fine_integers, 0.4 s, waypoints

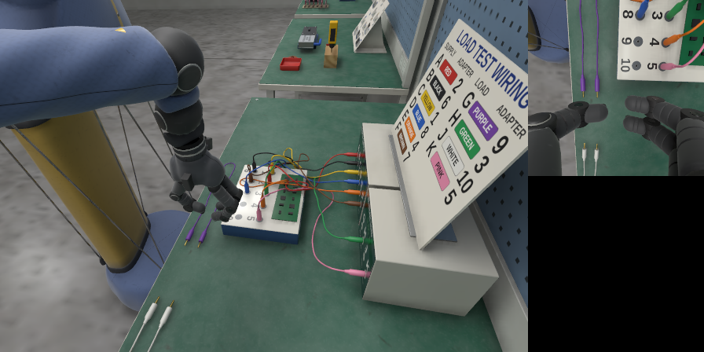R 480 -453 926, 2 5 -100, 98 -21 1, 21, tips 0 -22 159, 15 21 160, -15 21 161. Base. Camera 639 -906 1416, -5 76 -65, 100 2 -5
47983,-45344,92568,-24166,-19575,-763,2051,0,-2219,15855,1517,2069,16007,-1517,2094,16054,0,0,0

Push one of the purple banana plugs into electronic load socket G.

42395,-47435,89342,-24053,-20131,-138,2070,0,-2217,15856,1517,2111,16049,-1517,2090,16061,0,-3,0
